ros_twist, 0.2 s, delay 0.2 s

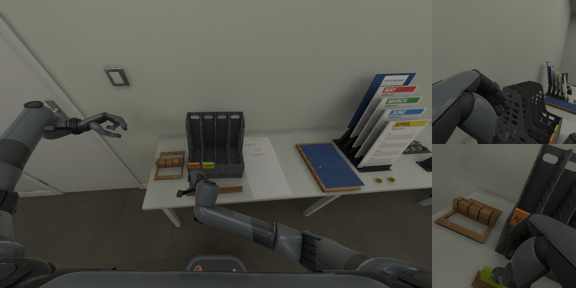R 449 124 98, 5 35 -94, 99 8 9, 23, tips 16 27 123, 25 67 125, 6 66 125, -13 40 67. L 569 407 331, -16 -80 -57, -81 44 -39, 22, tips 16 -27 123, 25 -66 124, 6 -66 125, -13 -40 66. Base. Head 1 48. Camera 129 1 743, 67 1 -74, 1 -100 0

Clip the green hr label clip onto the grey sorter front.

right_twist: {linear: {x: -0.009, y: -0.010, z: -0.053}, angular: {x: 0.00, y: 0.00, z: 0.00}}
right_gripper: {position: 0.018}
right_thumb: {thumb_x: 0.000, thumb_y: 0.011, thumb_z: 0.000}
right_index: {index_x: -0.001, index_y: -0.025, index_z: -0.005}
right_middle: {middle_x: 0.000, middle_y: -0.019, middle_z: 0.000}
right_ring: {ring_x: 0.000, ring_y: 0.000, ring_z: 0.000}
left_twist: {linear: {x: 0.000, y: 0.000, z: 0.000}, angular: {x: 0.00, y: 0.00, z: 0.00}}
left_gripper: {position: 0.022}
left_thumb: {thumb_x: 0.000, thumb_y: 0.000, thumb_z: 0.000}
left_index: {index_x: 0.000, index_y: 0.000, index_z: 0.000}
left_middle: {middle_x: 0.000, middle_y: 0.000, middle_z: 0.000}
left_ring: {ring_x: 0.000, ring_y: 0.000, ring_z: 0.000}
cmd_vel: {linear: {x: 0.000, y: 0.000}, angular: {z: 0.00}}
head: {pan: 0.00, tilt: 0.00}
